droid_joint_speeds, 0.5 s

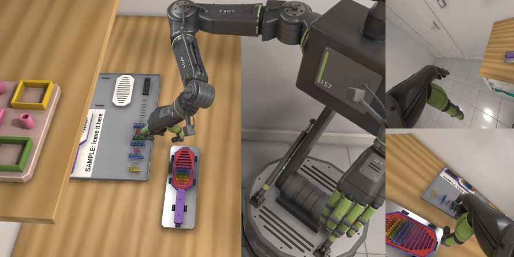R joints 82 59 -88 116 48 -98 105, 475 -317 66, 0 0 -100, 64 -77 0, 31, tips 16 15 107, 16 78 108, 6 43 74, -10 40 66, -22 39 60. L joints 117 49 -76 106 85 -98 56, 463 200 352, 0 0 -100, -100 0 0, 96, tips 15 12 123, 21 -106 124, 4 -106 125, -13 -107 122, -28 -104 102. Torso joints 343. Base. Camera 938 279 1087, -43 -44 -79, -70 71 -1

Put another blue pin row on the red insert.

[-0.13, 0.57, 0.05, -0.14, -0.05, 0.55, -0.52, 0.68, 0.000, 0.000, 0.000, 0.000, 0.000, 0.000, 0.000, 0.000, 0.000, 0.000, 0.000, 0.000, 0.000, 0.000, 0.000, 0.00, 0.00, 0.00, -0.01, 0.00, 0.00, 0.00, 0.00, 0.000, 0.000, 0.000, 0.000, 0.000, 0.000, 0.000, 0.000, 0.000, 0.000, 0.000, 0.000, 0.000, 0.000, 0.000, 0.000, 0.000, 0.000, 0.000]
